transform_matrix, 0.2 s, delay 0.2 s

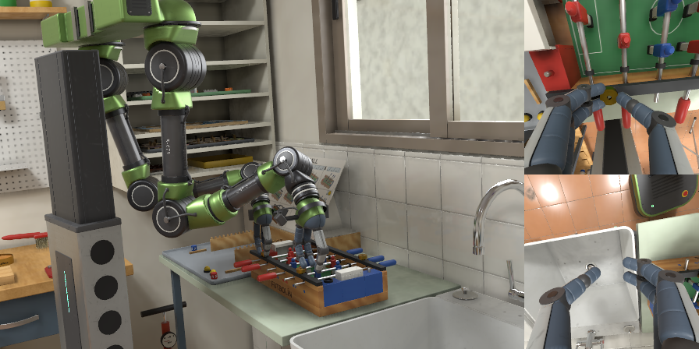R 217 -536 197, 0 0 -100, 24 97 0, 31, tips 0 -24 145, 12 24 146, -12 24 146. L 394 -119 115, -1 -3 -100, -38 -93 3, 14, tips 0 15 145, 12 -17 146, -12 -15 146. Base. Camera -653 -1521 589, 60 79 -13, 79 -61 -7
right matrix: -0.971 0.237 0.003 0.217 0.237 0.971 -0.002 -0.536 -0.004 -0.001 -1.000 0.197; gripper: 0.031; thumb: 0.000 -0.024 0.145; index: 0.012 0.024 0.146; middle: -0.012 0.024 0.146
left matrix: 0.926 -0.376 -0.011 0.394 -0.377 -0.926 -0.026 -0.119 -0.001 0.028 -1.000 0.115; gripper: 0.014; thumb: 0.000 0.015 0.145; index: 0.012 -0.017 0.146; middle: -0.012 -0.015 0.146
base: 0.000 0.000 0.000

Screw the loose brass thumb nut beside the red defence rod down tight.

right matrix: -0.971 0.237 0.004 0.217 0.237 0.971 -0.003 -0.536 -0.004 -0.002 -1.000 0.197; gripper: 0.032; thumb: 0.000 -0.025 0.145; middle: -0.012 0.023 0.147
left matrix: 0.895 -0.447 -0.014 0.394 -0.447 -0.894 -0.024 -0.119 -0.002 0.028 -1.000 0.115; gripper: 0.000; thumb: 0.000 -0.007 0.134; index: 0.012 0.001 0.139; middle: -0.012 0.002 0.139
